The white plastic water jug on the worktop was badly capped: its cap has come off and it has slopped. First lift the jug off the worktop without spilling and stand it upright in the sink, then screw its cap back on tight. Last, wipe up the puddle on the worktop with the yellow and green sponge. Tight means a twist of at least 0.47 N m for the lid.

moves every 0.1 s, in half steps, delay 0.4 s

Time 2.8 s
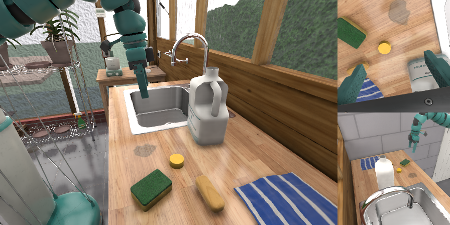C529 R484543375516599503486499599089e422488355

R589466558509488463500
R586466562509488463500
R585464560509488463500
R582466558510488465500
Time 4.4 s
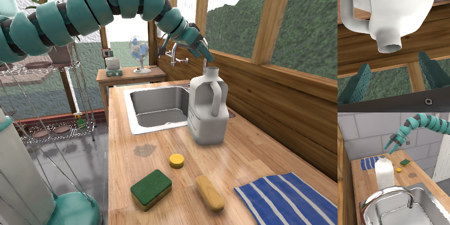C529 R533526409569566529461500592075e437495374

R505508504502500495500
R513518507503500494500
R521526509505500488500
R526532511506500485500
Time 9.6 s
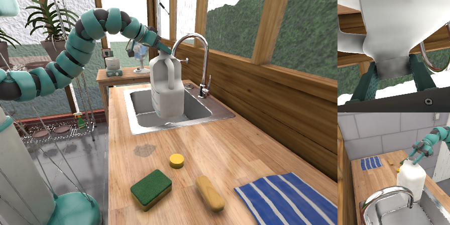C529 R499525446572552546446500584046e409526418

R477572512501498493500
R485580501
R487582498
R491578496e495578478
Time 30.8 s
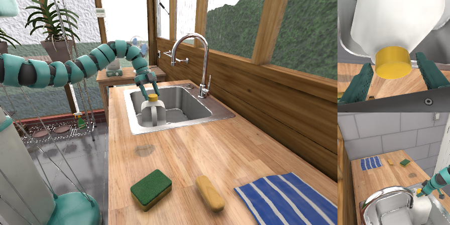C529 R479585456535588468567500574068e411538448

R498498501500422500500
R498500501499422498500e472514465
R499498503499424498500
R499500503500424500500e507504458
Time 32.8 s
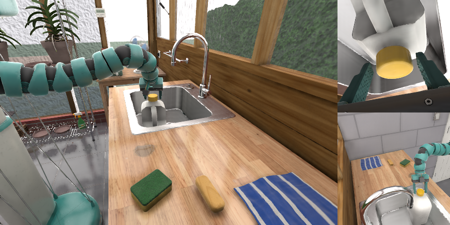C529 R479585457498588548400501494068e431533400

R497498504500500500493
hold
hold
R498498501500502500493
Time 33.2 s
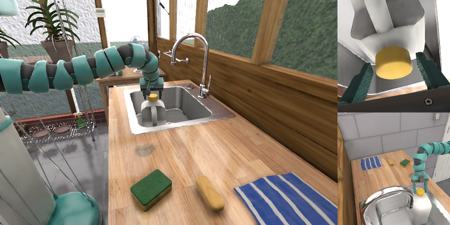C529 R478585457496588548400500491068e433531399

hold
R496498502499500498493
hold
hold
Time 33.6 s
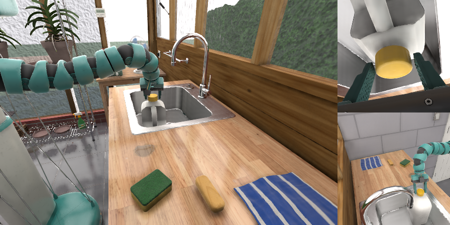C529 R478585457495587548400500491055e433531399

hold
R496498502499500498493
hold
hold
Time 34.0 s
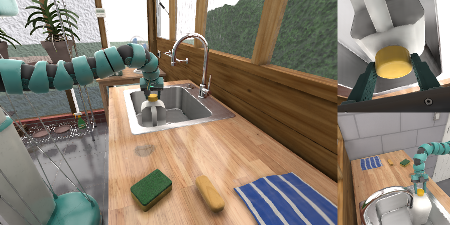C529 R478585457496587548400500491053e433531399

R496500502500502500500
R496506502500512500500
R496512502497522499500
R496518502497530499500
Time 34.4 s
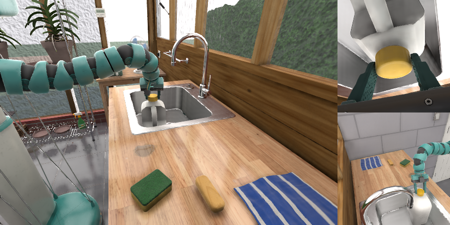C529 R478585457496587548400500491053e433532399

R496520502498536501500
R498524501498538501500
R497524504498540501500
R497526504497540499500
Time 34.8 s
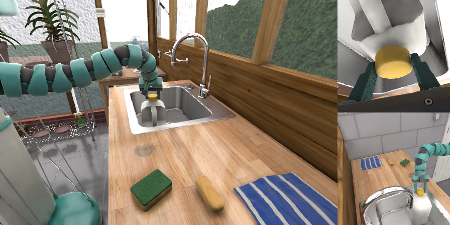C529 R479585457501587549400500502053e430534400

R496526502498540501500
R496526502498538501500
R496524502498538501500
R496524502498538501500
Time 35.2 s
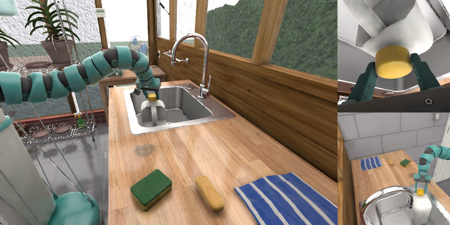C529 R479585457515587546405500530053e421540405

R496526502498540501500
R496526502498540501500
R496526502498538501500
R496526502498538501500
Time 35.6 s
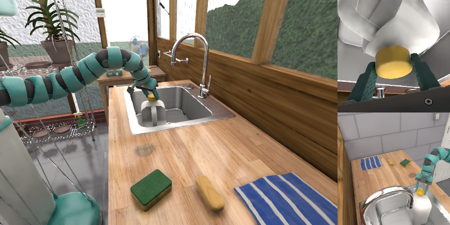C529 R479585457527587541417500555053e412543415

R496526502498540501500
R496526500498540501500
R496526500498538501500
R496526500499538503500
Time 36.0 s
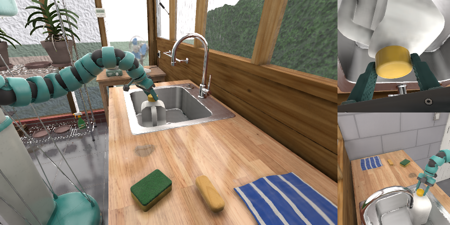C529 R479585457536587533433500574053e404545424

R496526502499538503500
R496528500499540503500
R496528502499540503500
R496528502499538503500
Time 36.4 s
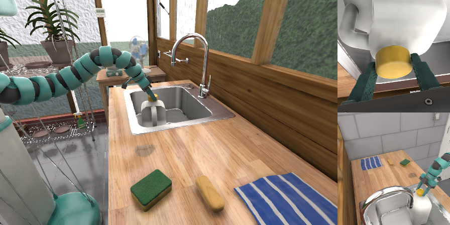C529 R479586457544587521457500590053e400547432

R496530502499538503500
R496530502499538503500
R496528502499540503500
R496528502499540503500
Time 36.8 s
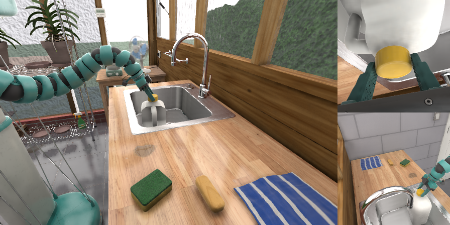C529 R479586456549587506488500599053e398548437

R495528503499538503500
R495530503499538503500
R495530503499538503500
R495530503501538502500
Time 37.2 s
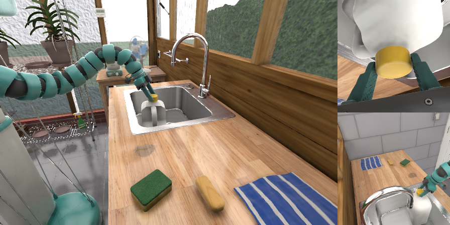C529 R479586456548587492517500599053e400547441

R495530503502536504500
R495530503502532504500
R495530503502526504500
R495530503502520504500
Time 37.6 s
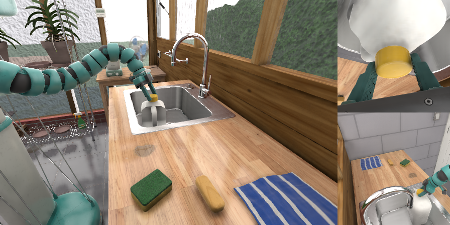C529 R479586456545587480541500591053e404545445

R495530503502514504500
R495530503502510504500
R495530503502508504500
hold
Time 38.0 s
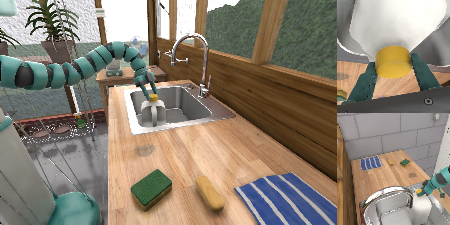C529 R479586456539587470562500578053e409540447

hold
hold
R495530503502506504500
R495528503502512504500
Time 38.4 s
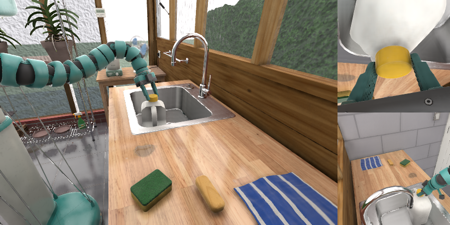C529 R479586456536587467568500574053e411538448

R495528503502516504500
R495528503502516504500
R495528503502516504500
R495530503502516504500
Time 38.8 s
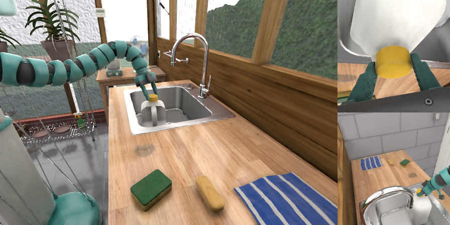C529 R479586456535587466570500572053e411538448

R496530502502518504500
R496530502501522502500
R504502503500498500500
hold
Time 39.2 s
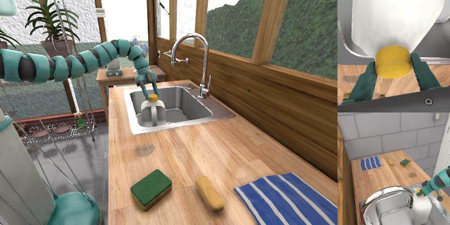C529 R479586456532587462576500565053e414534449

R503502501500494500500
hold
hold
hold
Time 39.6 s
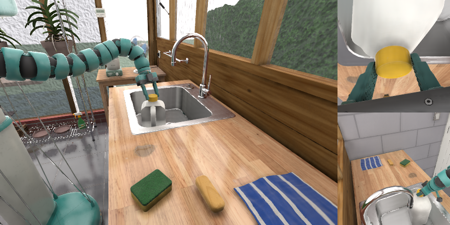C529 R479586456530587461578500562053e415532450

R499504503
R499510503500502500500
R498516501500506500500
R498520501500508500500
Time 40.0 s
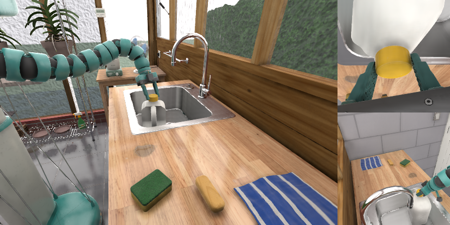C529 R479586456530587461578501562053e415533450

R499524503500506500500
R501526502500506500500
R503528501500506500500
hold
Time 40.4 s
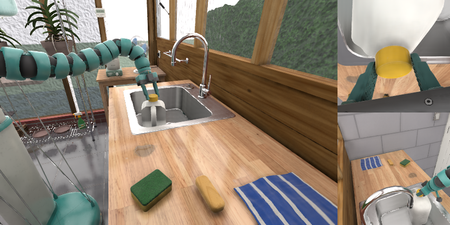C529 R479586456530587461579500561053e416532450

hold
R504528498500502500500
R504528498500508500500
R504528498500514500500
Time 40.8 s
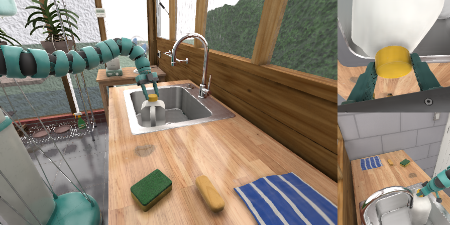C529 R479586456528587460582500557053e417530451

R505528497500518500500
R504530495500520500500
R503504501500496500500
hold
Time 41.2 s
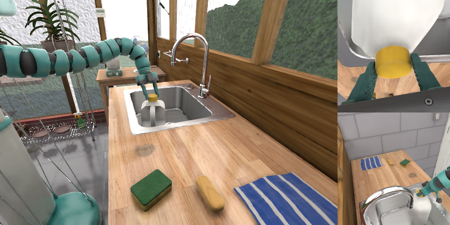C529 R479586457527587459583500556053e417530451

R503504496
hold
R498504501
R500506500500500500500
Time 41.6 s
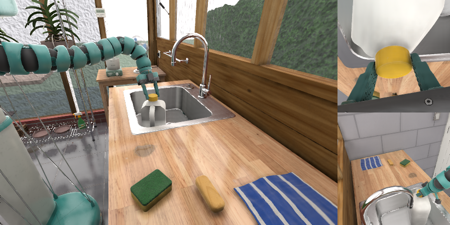C529 R479586457526587458584500554053e418526452

R502510499500504500500
R502516499500506500500
R500522500500508500500
R499524498500508500500
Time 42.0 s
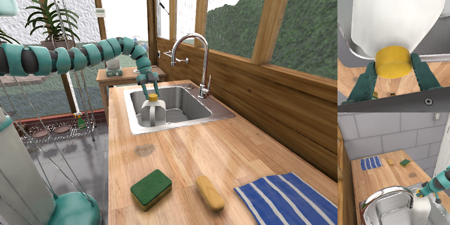C529 R479586457527587458584500554053e418528452

R501526497500506500500
R503528496500506500500
hold
hold
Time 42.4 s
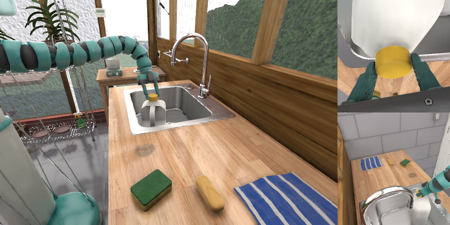C529 R479586457525587457586500551053e419524453

R500504500503500501500e502502487
R499504498e502508483
R498504496504500503500e501514490
Re494528497
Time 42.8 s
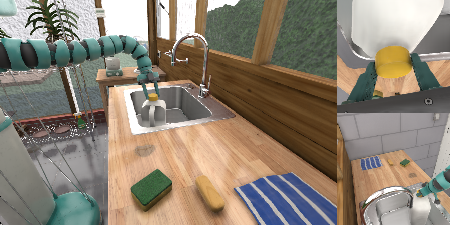C529 R479586457524587457587500549053e420522454

R496504500
R497504499e496518500
R496504497503500501517e497520499
Re501508493
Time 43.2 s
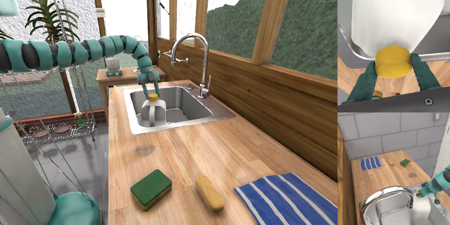C529 R479586457524587457587500549053e420522453

R498502496
hold
hold
hold
